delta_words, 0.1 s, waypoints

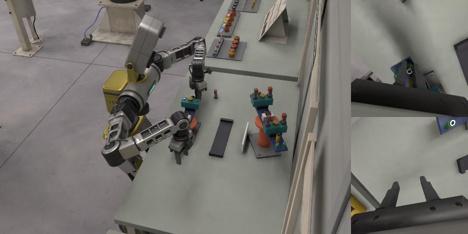R -33 1185 1136, 0 100 0, 52 0 86, 50. L 58 1262 1657, 0 100 0, 46 0 -89, 14. Base. Camera 2206, -3 64 76, 100 5 0

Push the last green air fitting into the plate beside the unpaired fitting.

R right 1 up 1 tipleft 1 L up 2 ccw 1 close 13 B500500500
